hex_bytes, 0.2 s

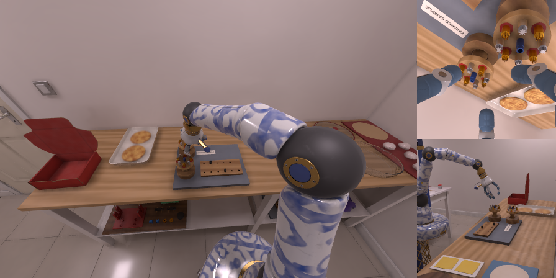R -84 458 488, -17 89 42, -96 -5 -27, 58, tips 0 -38 146, 32 18 146, -32 19 147. Base. Camera 686, 0 66 75, 100 0 0

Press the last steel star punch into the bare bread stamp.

7796A37E27D16EF89796C800800800800800800800800800800800800
